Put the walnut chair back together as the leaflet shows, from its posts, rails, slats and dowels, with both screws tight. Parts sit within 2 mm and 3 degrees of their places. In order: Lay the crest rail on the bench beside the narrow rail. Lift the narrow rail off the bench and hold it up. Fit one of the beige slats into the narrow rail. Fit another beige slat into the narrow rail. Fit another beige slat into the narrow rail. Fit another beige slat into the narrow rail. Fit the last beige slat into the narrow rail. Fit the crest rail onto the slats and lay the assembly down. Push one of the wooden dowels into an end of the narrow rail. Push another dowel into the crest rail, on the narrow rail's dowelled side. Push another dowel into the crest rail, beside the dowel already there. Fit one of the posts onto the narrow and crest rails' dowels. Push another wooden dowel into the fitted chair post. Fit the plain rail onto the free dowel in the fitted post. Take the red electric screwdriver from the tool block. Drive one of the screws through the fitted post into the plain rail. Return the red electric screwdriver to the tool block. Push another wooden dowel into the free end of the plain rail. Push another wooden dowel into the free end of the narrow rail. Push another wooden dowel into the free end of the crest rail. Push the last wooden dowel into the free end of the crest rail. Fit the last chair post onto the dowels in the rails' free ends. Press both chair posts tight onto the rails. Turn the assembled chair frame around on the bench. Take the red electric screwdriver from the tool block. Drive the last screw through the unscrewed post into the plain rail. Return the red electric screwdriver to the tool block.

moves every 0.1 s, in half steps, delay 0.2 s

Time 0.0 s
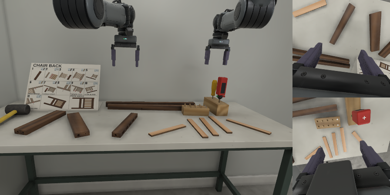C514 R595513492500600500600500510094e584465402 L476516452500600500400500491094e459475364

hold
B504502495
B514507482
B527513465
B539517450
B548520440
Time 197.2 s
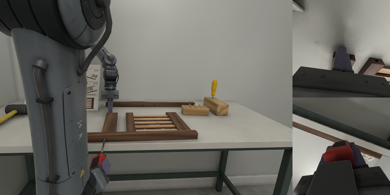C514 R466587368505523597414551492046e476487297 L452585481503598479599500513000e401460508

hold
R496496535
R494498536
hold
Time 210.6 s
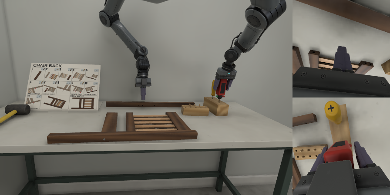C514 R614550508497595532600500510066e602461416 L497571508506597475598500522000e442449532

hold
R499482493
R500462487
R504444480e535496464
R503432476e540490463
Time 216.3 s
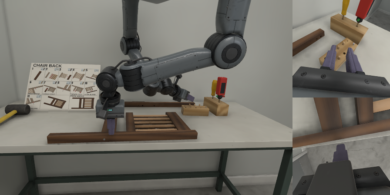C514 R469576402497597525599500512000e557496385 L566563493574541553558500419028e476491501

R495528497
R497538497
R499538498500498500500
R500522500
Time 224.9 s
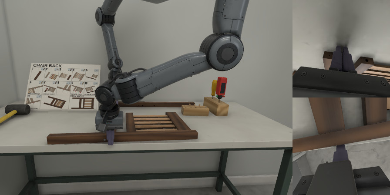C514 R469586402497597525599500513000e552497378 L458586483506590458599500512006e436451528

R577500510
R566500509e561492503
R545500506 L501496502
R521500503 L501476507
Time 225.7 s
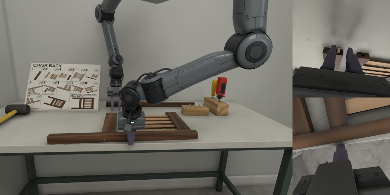C514 R487586403497597526599500513000e570496378 L460580485506592461599498511028e435447530

L605488518541524480500
L601488519542524482500
L604488516542522482500
L607488517542522482500
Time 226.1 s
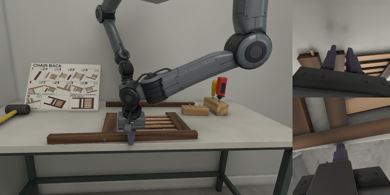C514 R487586403497597526599500513000e570496378 L481577489514598488598484491028e436447531

L605488518544522481500
L604486516543522479500e532562475
R500500500 L604486516542524482500
L607484517544524481500
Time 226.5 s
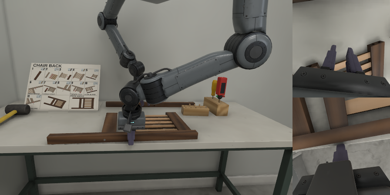C514 R487586403497597526599500513000e570496378 L505574493529595515592477468028e440457527

L605484515544522481500
L604482514544522481500
L607482514544524481500
L608480515544524481500
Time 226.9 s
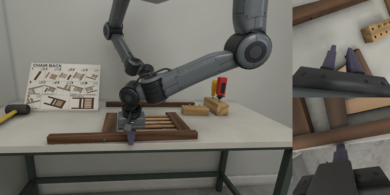C514 R487586403497597525599500513000e570496378 L527570496545581537581479446028e449471520

L605480512544522481500
L603480509541522480500
L596480507540522482500
L577484507532518485500e556522476
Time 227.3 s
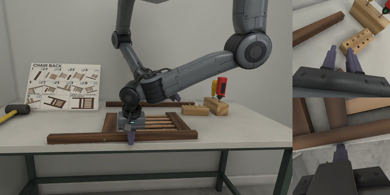C514 R487586403497597526599500513000e570496378 L551566499563559550568489427028e463483511

L558488506525512489500
L531492502513506494500
hold
hold
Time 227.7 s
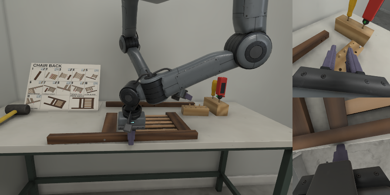C514 R487586403497597526599500513000e570496378 L566563500574541553558500419028e475488505

hold
L501518502500500500490
L503536503
L505540503
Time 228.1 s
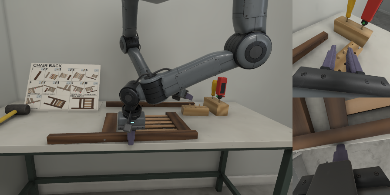C514 R487586403497597526599500513000e570496378 L566563500574540553558500419028e475489505

L508536506
L511526509
L511516509
L508508506
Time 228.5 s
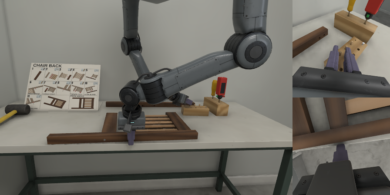C514 R487586403497597525599500513000e570496378 L568571501574540553558500419018e478491500

hold
hold
L500500500500500500482
L500500500
hold
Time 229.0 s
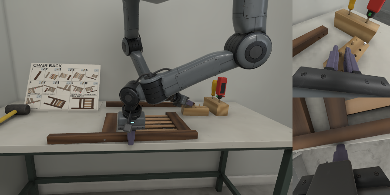C514 R487586403497597526599500513000e570496378 L569573502574540553558500419018e479492499

hold
hold
hold
hold
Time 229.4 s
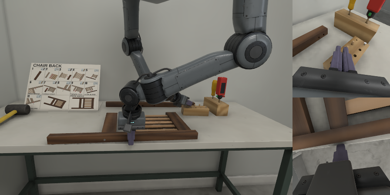C514 R487586403497597526599500513000e570496378 L569573502574540553558500419006e479492499

hold
L500476500
L497452500498500501500
L479446500488494505500
L453456498478488508500e459470548
L428482493469482513500
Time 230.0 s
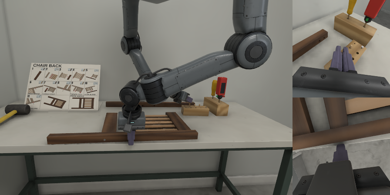C514 R487586403497597526599500513000e570496378 L568566502574542553559499419006e477490503

L414506492462478517500
L407518490458476518500
L406518489456476519500
L409516489456476519500
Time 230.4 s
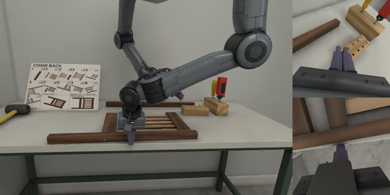C514 R487586403497597526599500513000e570495378 L552563501560563549571487430006e466483512

L407516487456476519500
L406516486456476519500
L406514486455476518500
L406514486455478518500
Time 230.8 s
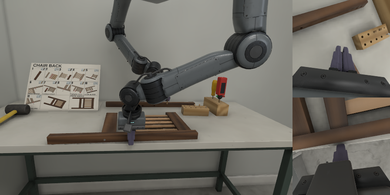C514 R487586403497597526599500513000e570495378 L532567498542584534584478451006e452473520

L406514486456478519500
L406512483454476521500e478442530
L405512481454474521500
L405510484454476521500
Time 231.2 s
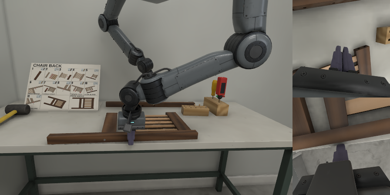C514 R487586403497597526599500513000e570495378 L511570495525596511594478474006e441458526

L405510481454476521500
L409510483456476519500
L415508484458478518500
L431506488465482514500
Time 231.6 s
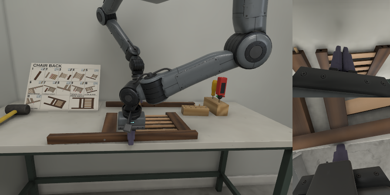C514 R487586403497597526599500513000e570495378 L490571491511598481599488498006e438448531

L450504491475486511500
L475502495487492506500
L492500499
hold
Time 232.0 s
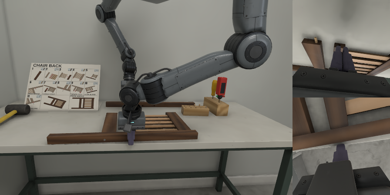C514 R487586403497597526599500513000e570495378 L477572489505592461599499512006e436445532

hold
R500500503 L502518499
R500500506 L502536499498500501500
R502500506 L500546500
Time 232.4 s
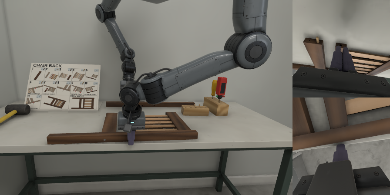C514 R487586403497597526599500513000e570495378 L476573489505592460599500512006e436444532

R502500506 L498548501499500498500
L500542500
R498500501500498500500 L499534498500498500500
L500520494
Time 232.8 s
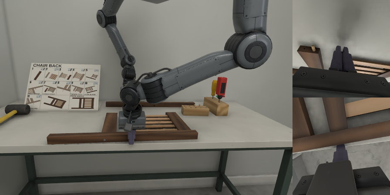C514 R488586405497597526599500513000e570495378 L477583489505591459599500512006e438452529

L501508492
L501502492
L502502487
R501500502 L502502487
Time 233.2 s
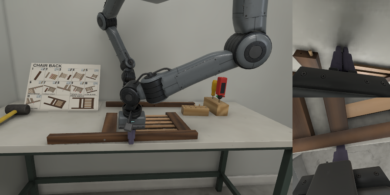C514 R487586405496597526599500514000e570495378 L477586488505591459599500513006e440456527

R500500503 L501502486
R498500504 L503504485
R498498504 L501504483
hold
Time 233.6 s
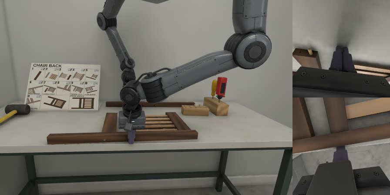C514 R487586405496597525599500514000e570495378 L477586487506591460599500513006e439456527

L503504485
hold
L501502486
hold
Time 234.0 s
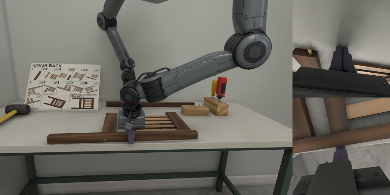C514 R487586405497597525599500514000e570496378 L477586486505592460599500513006e439456527

R500500506 L501502486
R499500511 L501502480
R499498514 L503502473
L503502473
hold
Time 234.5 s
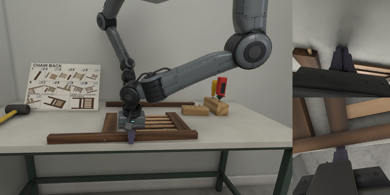C514 R487586405497597524599500514000e570496378 L477586486505592460599500514006e439456527

hold
hold
R499500508 L501502483
R502500499 L501500489
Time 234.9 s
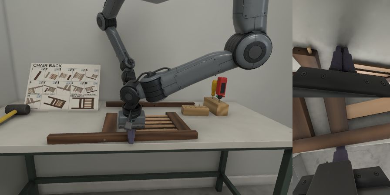C514 R487586405497597524599500514000e570496377 L477586485505592461599500514006e439457526

R504500489 L499500493
R511500482 L499500498497500500514
R539500490
R566502504
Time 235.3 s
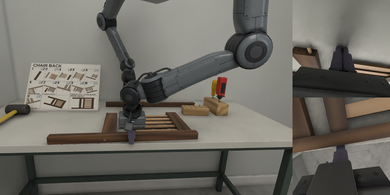C514 R488586404496597525599500514000e571496378 L477586484506591460599500513006e439457526

R586502511e567482471
R593500513e567480443
R598500513e560478422
R598500513e552476419 L501496502
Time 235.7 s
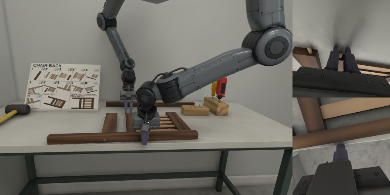C514 R503586405496597525599500514000e581493374 L477586485505591459599500514020e439457526

R600500515 L502476509500502500500
R600500515 L510458515506504498508
R597502517 L541462520519510492500
R590502512 L572476517532518485500
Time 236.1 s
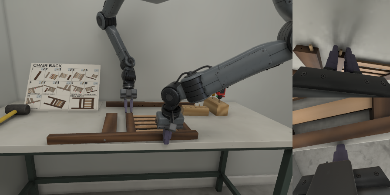C514 R525586407496597525599500514000e594487358 L477583485505591460599500512027e439455527

R576500509e535472486 L590484515540522482500
R556498507e526478493 L592488515542524482500
R525500505 L591488517542524482500
L591488514541522483500
